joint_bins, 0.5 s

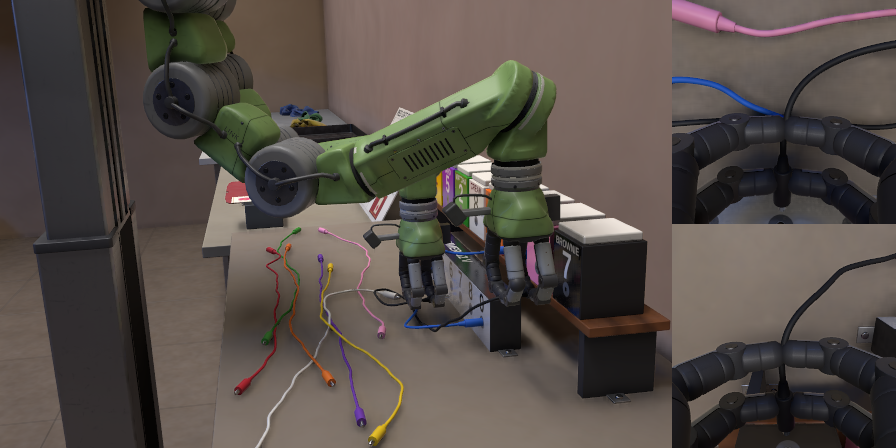R joints 27 -1 40 75 119 149 4, 467 -391 118, 2 0 -100, 3 100 0, 0, tips 18 -6 130, 18 6 130, -18 10 129, -18 -10 129. L joints -45 11 19 69 137 122 91, 412 -124 23, 2 0 -100, 2 100 0, 0, tips 19 6 130, 18 -6 131, -18 -11 129, -18 10 129. Torso joints 786. Base. Camera 137 -1213 447, 12 96 -24, 99 -14 -5

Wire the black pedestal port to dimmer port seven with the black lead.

127 129 129 126 127 130 127 0 128 128 128 128 128 128 128 128 128 128 128 128 128 130 127 126 129 127 129 0 128 128 128 128 128 128 128 128 128 128 128 128 128 128 128 128
